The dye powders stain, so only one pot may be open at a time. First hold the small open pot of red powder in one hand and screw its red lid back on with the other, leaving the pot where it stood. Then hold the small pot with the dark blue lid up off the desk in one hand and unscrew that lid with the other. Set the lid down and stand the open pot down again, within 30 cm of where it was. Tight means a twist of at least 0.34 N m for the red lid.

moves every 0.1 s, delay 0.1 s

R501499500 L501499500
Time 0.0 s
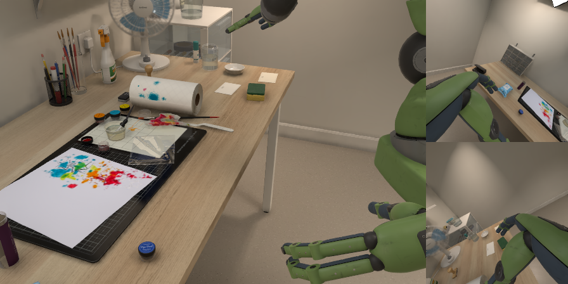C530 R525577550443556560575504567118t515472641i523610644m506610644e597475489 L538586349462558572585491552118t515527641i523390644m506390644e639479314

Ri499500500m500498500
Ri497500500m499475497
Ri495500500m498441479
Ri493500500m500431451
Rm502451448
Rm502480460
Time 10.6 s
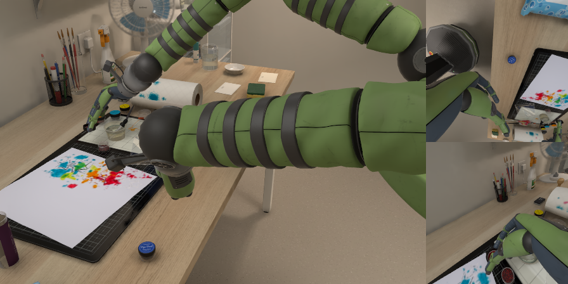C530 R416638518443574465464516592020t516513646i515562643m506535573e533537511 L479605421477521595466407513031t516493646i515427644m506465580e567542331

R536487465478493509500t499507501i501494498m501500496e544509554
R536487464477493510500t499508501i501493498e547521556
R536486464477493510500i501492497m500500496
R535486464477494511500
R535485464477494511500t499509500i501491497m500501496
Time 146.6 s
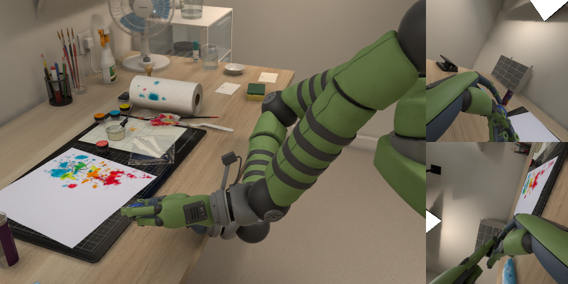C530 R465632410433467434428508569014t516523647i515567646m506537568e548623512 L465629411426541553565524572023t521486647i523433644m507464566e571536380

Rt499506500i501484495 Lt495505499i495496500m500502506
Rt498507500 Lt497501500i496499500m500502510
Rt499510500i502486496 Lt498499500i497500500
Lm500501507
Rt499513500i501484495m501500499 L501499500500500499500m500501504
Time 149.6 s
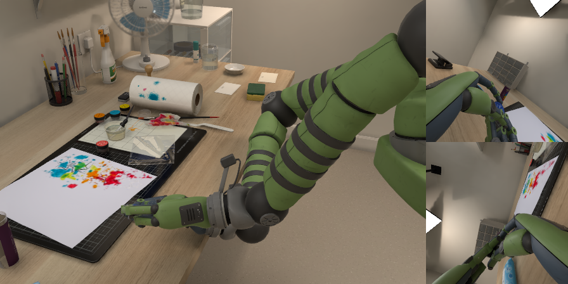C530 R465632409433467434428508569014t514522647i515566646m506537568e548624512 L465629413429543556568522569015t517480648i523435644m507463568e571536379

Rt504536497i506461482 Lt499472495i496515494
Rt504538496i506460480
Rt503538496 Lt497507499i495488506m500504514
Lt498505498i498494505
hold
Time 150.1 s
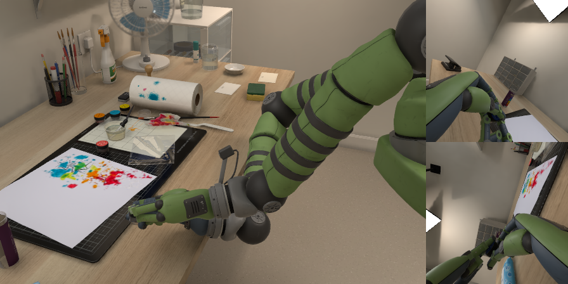C530 R466633409433468433428508569014t515522647i513565646m506537567e548624512 L464628413422542546558522578000t516466648i516454639m506463569e573536385

Lt498499499i499497504
Lt498496499i499499502
Lt498495499i499500502
Li499501502
Lt498495499
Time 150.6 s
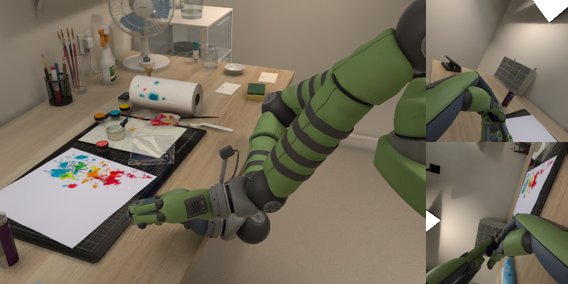C530 R465633409433468433428509569013t515523648i513565646m506537567e548624512 L465628413421542546558523579000t517468646i516454642m506466579e573536385

Li499501501
hold
Lt498495499
Lt499495499
hold
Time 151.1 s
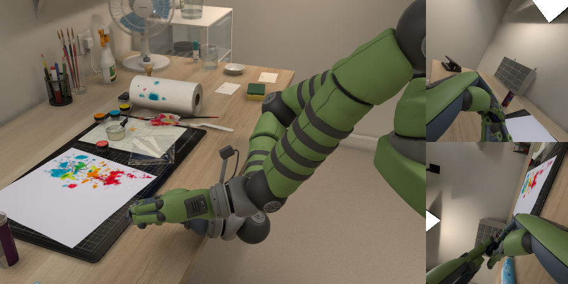C530 R465633409433468434428509569013t515523648i513565646m506537567e548624512 L465628413421541546558523579000t516468646i516455644m506466580e573536385

Lt499494500i500505498m500501501
Lt500480498i503517491m500501498
Lt500482498i503515492m500500496
Lt499485499i500511495
Lt499472496i497521488m500500496
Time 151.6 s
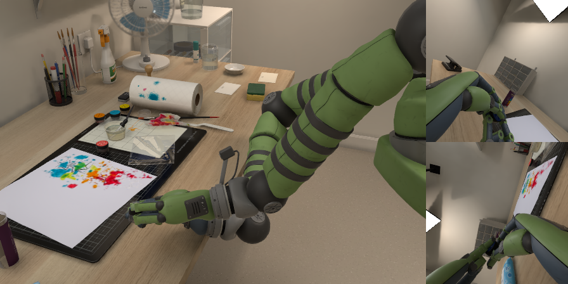C530 R465633409433468434428509569013t515523648i513566646m506537567e548624512 L465629413422542546558522579000t518467646i520457643m506466579e573536385

Lt500461492i501530480m500500496
hold
Lm501500496
hold
Lm501500496
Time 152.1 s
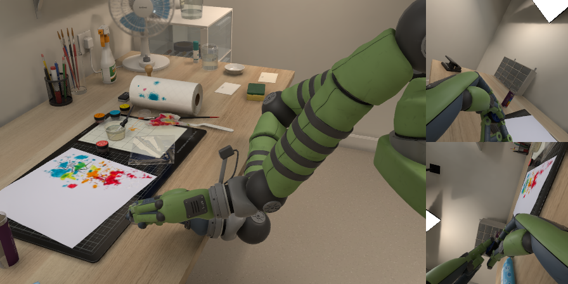C530 R466633409433468433428509569013t515523648i513565646m506537567e548624512 L464628413421541546558523579000t516465646i516456643m506465575e573536385

hold
Lm500500496
Rt502533496i506462483 L503503498t502466493i505529482
Rt501529497i505466485 L504498501t501471495i504525485
Rt501526498i505468487 L504494503499500499500t502474496i504523487
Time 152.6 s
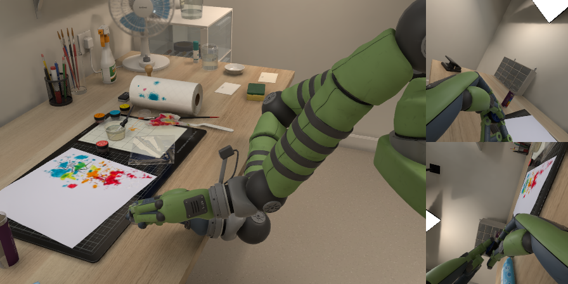C530 R466633409433468433428509569013t515523648i513565646m506537567e548624512 L464628413421541546558523579000t516465646i516456643m506465574e573536385

Rt501524498i506470488 L504493503497503502500t500490500i501508494m500501500
R501497500501500501500t501522499i506471489 L503493502495506504500t499514501i499484499m500500503
Ri505472490 L502496500495507505500t499527500i500474500
Rt500521499i503473489 L501497499495506505500t499527499i499474501m500500503
R501499500 L501500499494507506500i500478501m500500503
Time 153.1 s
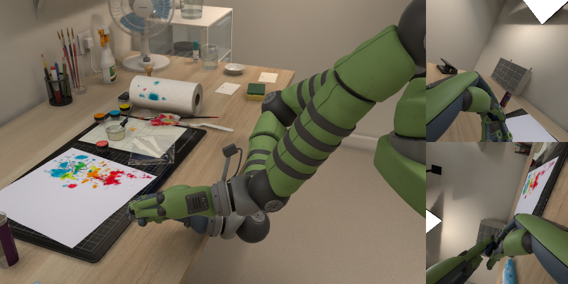C530 R465632410433467434428507569014t516522647i515565646m506537567e548623512 L465626414423542548561528574004t516474647i515444642m506466577e574535386

Rt500520499i504473490 L501501499493509508500i500491500
Ri504474490 L501502499492511509500i501498500m501500503
L501501498492511509500
L501500499493509507500
L501500499495506505500m500500502
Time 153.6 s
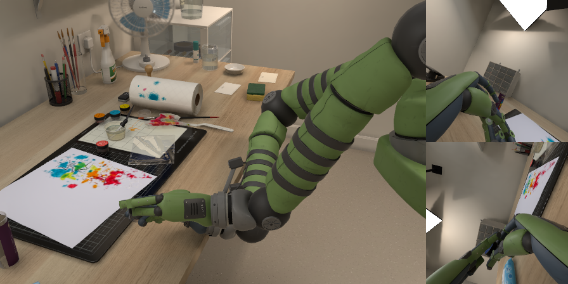C530 R465632410433467433428507569015t516522647i514565646m506537567e548623513 L465627414425539553566541563031t516492646i515425643m507467579e572539385

hold
hold
hold
hold
L500500498
R501499499499500500500t501530498i505466485m501499500 L500501497501501499500
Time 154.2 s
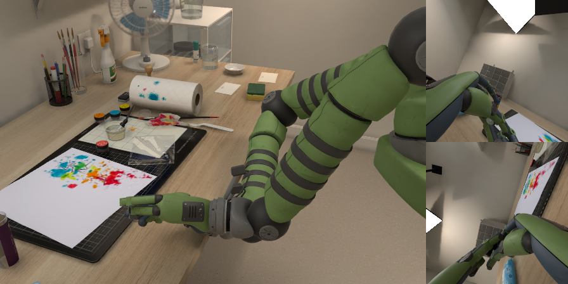C530 R465632410433467433428507569015t516522647i514565646m506537567e548623513 L465627414426538556567547557031t517492646i516426643m506467579e572540385

Rt502537496i506460481m501499499 L500504496
Rt502538496 L500506495502502498500
Rt501537495i504459480 L500506495501502498500
Rt501537495 L500505496501502498500t498497500i499502500
Lt498495500i499504500
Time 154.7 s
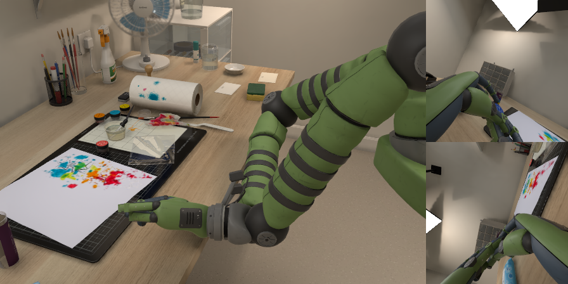C530 R465632410433467434428508569013t516523647i515566646m507537567e548623512 L465629413428539558569544557031t517492646i516426643m506467579e571542383

Li500504500
Lt498501500i500504501
Li500504501
Li500505500
Rt502534497i503461482 Li500506500
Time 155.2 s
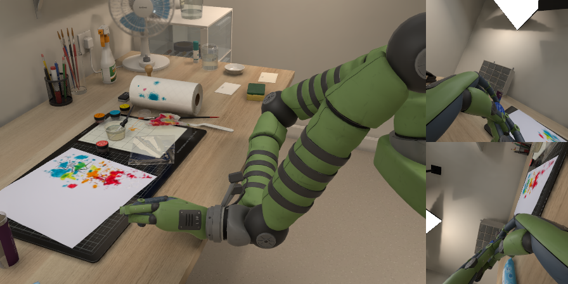C530 R465632409433467434428508569013t516523647i516566646m507537567e548624512 L465630412429539558570544556027t517491646i515432644m506467580e570542383

Rt501526498i502468486m500500498 Li500506500
Rt500517499i502474490m500500497 Lt498493501i501507498
Rt500519499i504473490m500500498 Lt499479502i502518493m500500497
Lt499465501i503529487m500500496
Lt499463499i503532485
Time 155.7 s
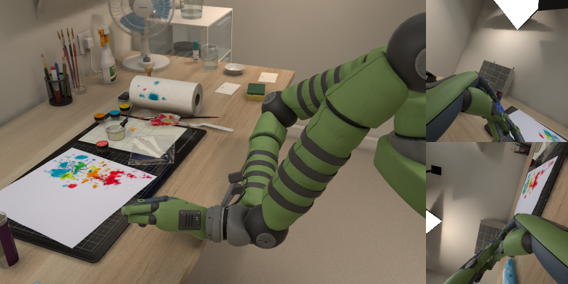C530 R465632410433467434428508569015t515521647i515565646m506537567e548624512 L465630412429539558570544556021t517487647i515436644m506466579e570542383

Rt500517499i502476491 Lt499469499i504532486m501500496
Lt499472498i506533485m501500496
Rm501499499 Lt498471497i506535484m500500496
Rt501520500i503475491 Lt498476498i502532486m500500496
Rt501524500i503471489 Lt498471498i498535484m500500496
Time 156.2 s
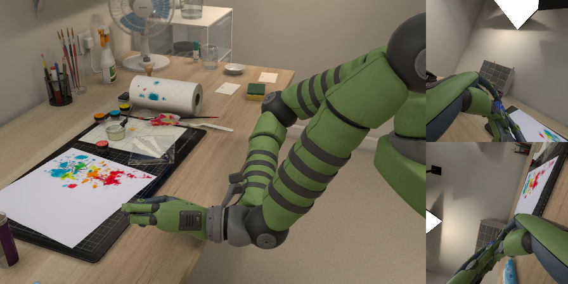C530 R465632410433467434428508569016t515520647i515566646m506537567e548624512 L465631412429540558570543556016t518482648i526435645m506466575e570542383

Rt502528499i503468487 Lt500470498i492535483m501500496
Rt502531497i503465484 Li498535483
Rt502534496i503462482 L500498499t501472498m500500496
Rt502537496i500459480
Rt502537496 L500501500
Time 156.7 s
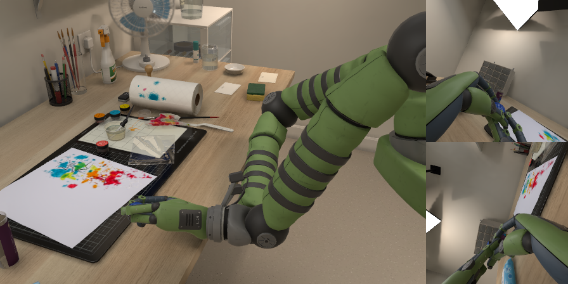C530 R465633410433467434428508569013t515523647i520566646m507537567e548624512 L465630412429539558570544556015t517480648i513434644m506465572e570541383

Li506535484m501499496
Rt501531497i506464484 Lt499476498i506532486
Rt501533496i507462483 Lt498485499i505526490m500499496
Rt501535495i505460481 Lt497491499i502521492
Rt501536495i502458480 Li502523492m500499497
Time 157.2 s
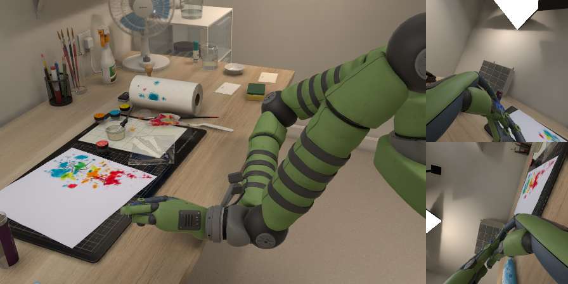C530 R465632410433467434428508569013t516524648i516566646m507537567e548623512 L465630412429539558570544556017t518482648i515434645m507464568e570542382

Lt498492500i502520493
Rt501533496i502461482 Lt498487500i502522492
Rt501525498i503467486
Rt500517499i502474490m500500498 Lt498490500i502519493
Rt500516499i501475491 Lt498487501i503521493
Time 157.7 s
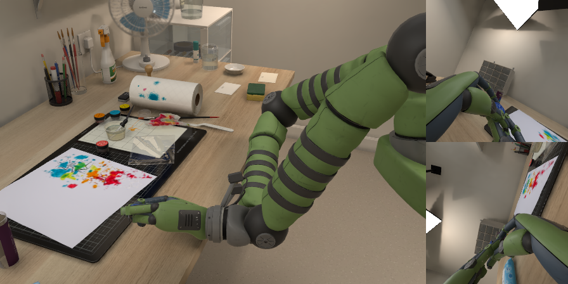C530 R465632410433467434428508569013t516523648i517566646m507537567e548624512 L465630412429539558570544556020t517484647i514434645m507463566e570542382

Rt500519499i501473490m500500499 Lt499485501i503523492
Rt500516499i501476491 Lt498490501i502518494
Lt498489500i502520493
Lt498491500i502519494
Lt498489500i502520493
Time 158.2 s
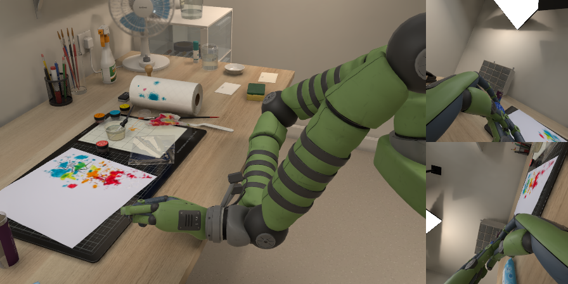C530 R465632410433467434428508569015t515521647i514566646m506537567e548624512 L465630412429539558570544556020t517484648i515435645m507463566e570542382

Lt498484500i502523491m500501500
Lt499481500i503526490
Lt499477500i503529488
Lt499475499i504531486
Rt500520500i504475491 Lt499472498i504534484
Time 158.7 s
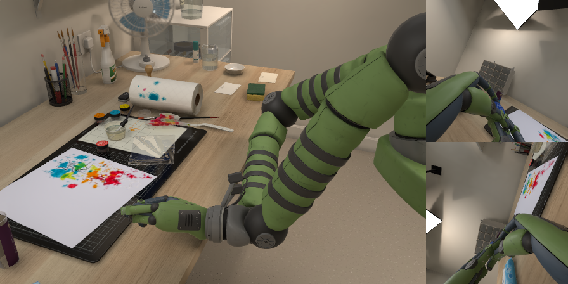C530 R465632410433467434428508569015t515521647i514565646m506537567e548624512 L465630412429539558570544556017t518482648i515435645m506464566e570542382

Rt499518500i503477492 Lt499471498i504536483
Rt500520499i503474490 Li499535483
Rt502523499i502471488 Lt500470498
Rt502527499i503468487
Rt502531498i504465485
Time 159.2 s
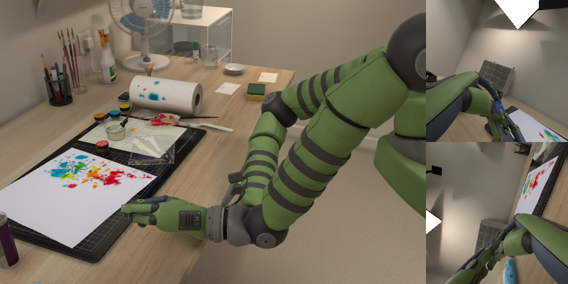C530 R465632410433467434428508569015t515521647i514566646m506537567e548624512 L465630412429540558570543557017t517481648i519435645m506464566e570542383

Rt502533497i505464483 Lt502472498i500535484
Rt502536496i507461481
Rt502538495i506459480
Lt501480499i504529488m500499499
Lt499489500i504522492
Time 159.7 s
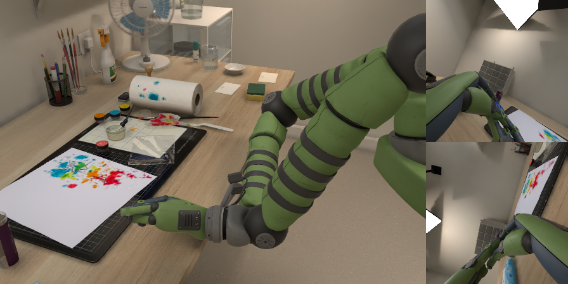C530 R465632409433467434428508569013t516523647i513566646m506537567e548624512 L465630412429539558570544556016t519480648i513434645m507464566e570542382

Lt498495500i503517495
Li503519493
hold
hold
hold
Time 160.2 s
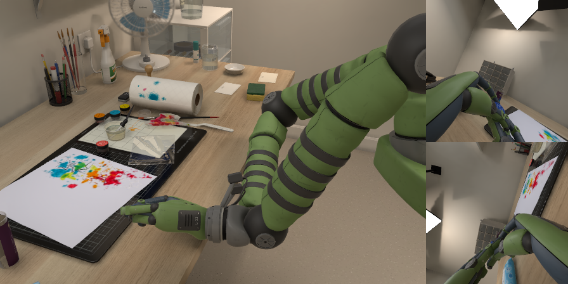C530 R465632410433467434428508569013t516523647i514566646m506537567e548623512 L465630412429539558570544556020t518484648i515435645m506463566e570542382

hold
hold
hold
L502499501501493503500
L503500502501486506500
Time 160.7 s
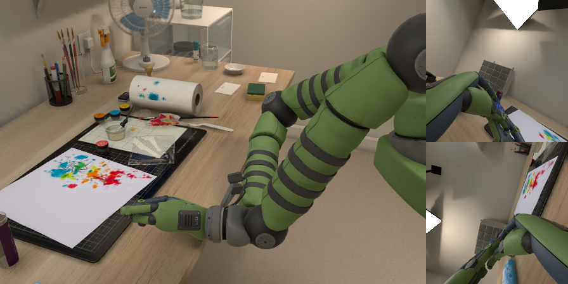C530 R465632410433467434428508569013t516523647i514566646m506537567e548624512 L465630412429539558570544556020t518485648i515435645m506463565e570542382

L503500502501486506500t498490500i501517494m500501501
Lt498488500i501519493
Lt499484500i502522492
Lt500490500i502517494m501500500
hold
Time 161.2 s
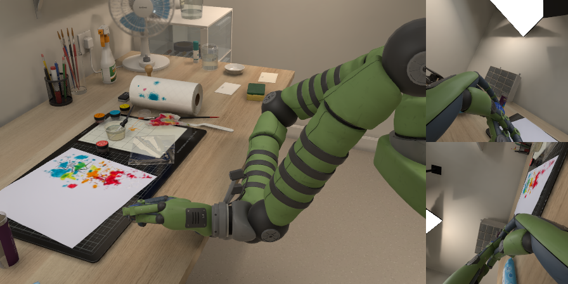C530 R465632409433467433428508569013t516523647i514566646m506537567e548623512 L465630412420535549560546565020t517484647i515435645m506464566e571545387

hold
hold
hold
hold
hold
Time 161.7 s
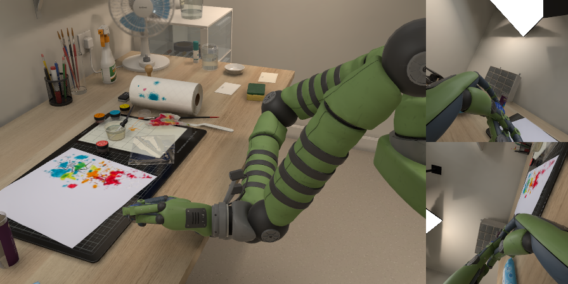C530 R465632410433467433428508569013t516523647i514566646m506537567e548623512 L465630412420535549560547565021t517485647i515434645m507463566e571545387

L502499501501492503500
L502500502501486506500
L502500503501486506500e504516518
L502500501
Lt499486501i502521492
